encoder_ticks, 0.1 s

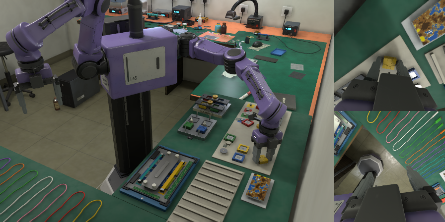R joints 165 -15 -51 105 49 -93 -26, 365 -459 1090, 0 0 -100, 0 -100 0, 94. L joints 93 19 73 42 -47 -97 38, 672 222 821, 0 0 -100, -23 -97 0, 45. Torso joints 654. Base. Camera 1260 -489 1563, -75 40 -53, 47 88 -1
3927,1881,1466,3239,2606,987,1748,94,3102,2269,2880,2529,1517,939,2476,45,654,0,0,2048

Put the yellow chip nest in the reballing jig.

3927,1881,1466,3239,2606,987,1748,94,3103,2271,2880,2534,1517,940,2479,30,654,0,0,2048
